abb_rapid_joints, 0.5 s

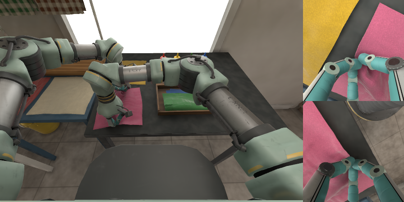R joints 86 -10 -92 86 -122 105 123, 379 158 32, -9 1 -100, -50 87 5, 2, tips 0 -5 148, -1 5 147, -14 8 145. L joints 97 24 -113 75 -106 83 -92, 607 165 15, 7 1 -100, -46 -89 -5, 7, tips 0 18 144, -4 6 140, -7 -6 143. Torso joints 280. Base. Head 0 50. Camera 104 2 511, 64 0 -77, 0 -100 0
T_ROB_R: MoveAbsJ [86.1,-9.7,-92.1,86.4,-122.3,105.4,122.6], vmax, fine, tool0;
T_ROB_R: g_MoveTo 1.7;
T_ROB_R: Set_thumb [0.0,-5.2,147.5];
T_ROB_R: Set_index [-0.6,5.3,147.2];
T_ROB_R: Set_middle [-14.1,7.6,145.3];
T_ROB_L: MoveAbsJ [96.6,23.8,-113.0,75.0,-106.4,82.7,-91.6], vmax, fine, tool0;
T_ROB_L: g_MoveTo 7.0;
T_ROB_L: Set_thumb [0.0,18.4,143.8];
T_ROB_L: Set_index [-3.9,6.0,140.5];
T_ROB_L: Set_middle [-6.8,-5.9,143.3];
Set_torso [280.5];
Set_base [0.0,0.0,0.0];
Set_head [-0.1,50.0];

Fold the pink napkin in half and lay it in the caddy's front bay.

T_ROB_R: MoveAbsJ [87.3,-9.7,-91.4,86.5,-121.6,106.2,122.4], vmax, fine, tool0;
T_ROB_R: g_MoveTo 0.8;
T_ROB_R: Set_thumb [0.0,5.9,141.0];
T_ROB_R: Set_index [-11.5,-6.4,138.2];
T_ROB_R: Set_middle [-5.0,3.5,140.6];
T_ROB_L: MoveAbsJ [98.5,24.0,-112.9,75.6,-105.9,84.3,-92.1], vmax, fine, tool0;
T_ROB_L: g_MoveTo 0.0;
T_ROB_L: Set_thumb [0.0,18.9,146.8];
T_ROB_L: Set_index [0.0,0.0,146.4];
T_ROB_L: Set_middle [-8.7,-4.9,146.4];
Set_base [-0.1,-0.2,0.0];
